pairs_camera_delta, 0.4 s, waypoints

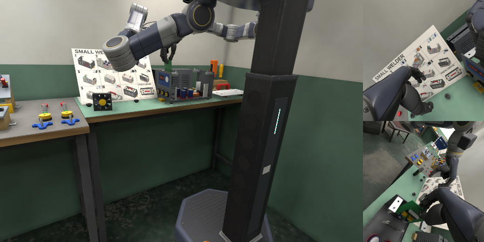R -76 -328 1090, -12 89 44, -84 15 -53, 0, tips 16 40 124, 24 53 125, 7 52 126, -10 43 56, -22 42 51. L -242 -305 1016, -5 94 34, 54 31 -78, 60, tips 15 -10 124, 24 -84 125, 6 -84 125, -10 -41 66, -21 -40 59. Base. Camera 1104, 5 -94 -34

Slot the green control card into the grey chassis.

R: position x=+0 y=+6 z=+2 rotation rx=-0.1 ry=+0.0 rz=+0.1 thumb thumb_x=+1 thumb_y=+13 thumb_z=-5 index index_x=-2 index_y=-6 index_z=-2 middle middle_x=-2 middle_y=-7 middle_z=-3 ring ring_x=+0 ring_y=+0 ring_z=+0 little little_x=+0 little_y=+0 little_z=+0 | L: position x=+0 y=+0 z=+0 grip=+1 thumb thumb_x=+0 thumb_y=+0 thumb_z=+0 middle middle_x=+0 middle_y=+0 middle_z=+0 little little_x=+0 little_y=+0 little_z=-1
